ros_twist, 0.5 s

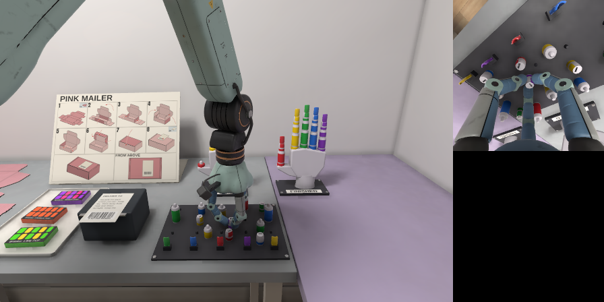R 432 -14 31, 1 0 -100, 57 82 0, 10, tips 0 -11 146, 12 7 146, -12 6 146. Base. Camera -16 -276 400, 80 48 -36, 51 -86 -3

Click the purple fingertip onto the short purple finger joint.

twist: {linear: {x: 0.037, y: 0.016, z: 0.147}, angular: {x: 0.00, y: 0.00, z: 0.41}}
gripper: {position: 0.000}
thumb: {thumb_x: 0.000, thumb_y: 0.000, thumb_z: 0.000}
index: {index_x: 0.000, index_y: 0.000, index_z: 0.000}
middle: {middle_x: 0.000, middle_y: 0.000, middle_z: 0.000}
cmd_vel: {linear: {x: 0.000, y: 0.000}, angular: {z: 0.000}}
